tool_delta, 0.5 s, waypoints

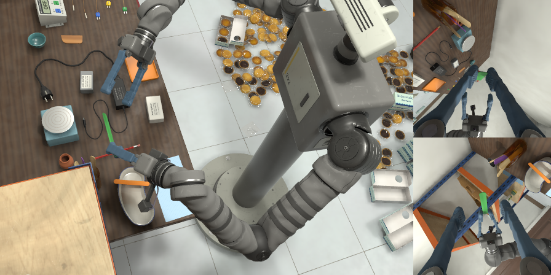R -89 1018 624, -35 38 -86, 60 79 11, 74. L -79 1032 459, -72 47 52, -57 -82 -6, 17. Camera 1330, 14 89 44, 99 -16 0

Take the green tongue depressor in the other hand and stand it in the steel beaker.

R506500463499499500507 L492521526509508547495
